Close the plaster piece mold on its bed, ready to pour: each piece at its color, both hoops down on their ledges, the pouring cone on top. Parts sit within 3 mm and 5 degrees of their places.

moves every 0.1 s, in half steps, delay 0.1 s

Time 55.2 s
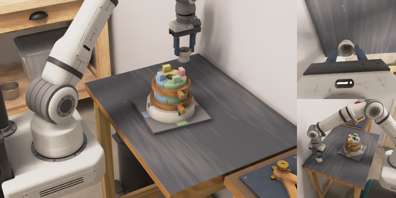C534 R527694616500600499412499452055e474596553

R482432414
R482434411
R481436409
R481436409
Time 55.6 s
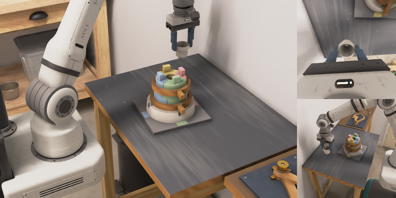C534 R524680599500600499412499452055e467584540

R481438409
R481438409
R482440407
R481442404
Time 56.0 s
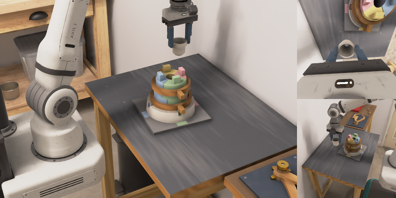C534 R520668581500600500412499452055e457575525

R480446403
R481454401
R480464399
R481490401497500501500
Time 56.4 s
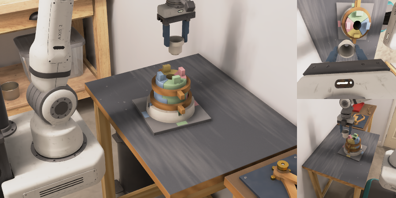C534 R516657561499600500412499452055e446569511

R483518410
R488544439
R495552466
R497540489
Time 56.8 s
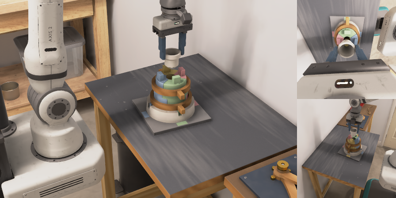C534 R513662545499600499412499452055e438568504

R499520497
hold
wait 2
R500502500
R500508500501500498500
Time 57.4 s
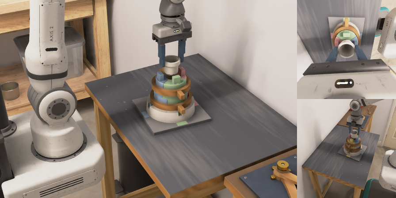C534 R513666544499600499412499452055e439568504

R500510500
R500510500
R500510500
R500512500
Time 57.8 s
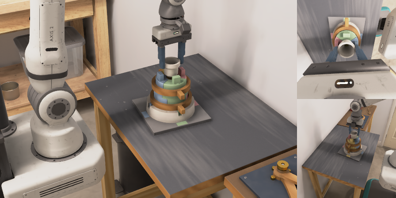C534 R513668544500600499412499452055e439568504

R500512500
R500512500
R500512500
hold
